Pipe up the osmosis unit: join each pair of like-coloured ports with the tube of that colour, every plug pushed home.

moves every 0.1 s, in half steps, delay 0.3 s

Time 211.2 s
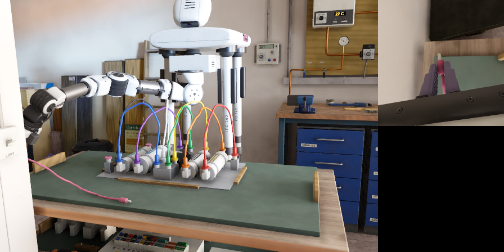C510 R343572539443582501511506599013e421520616

R503428571495494473500
R522438578498496470500
R542452583500496469500
R556466587501498467500
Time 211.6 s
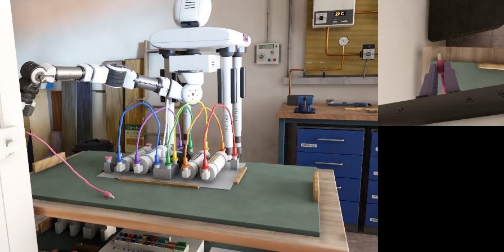C510 R339555552458590492506511599013e418512627

R565480592504500468500
R568490592505502469500
R568498595505504469500
R563502596505506469500
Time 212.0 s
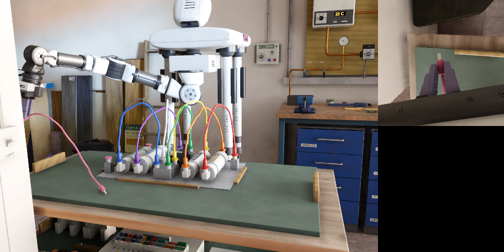C510 R348545570479597491506510599013e415504643

R563504596504504468500
R568510592504502468500
R579518580502502469500
R591526564501500470500
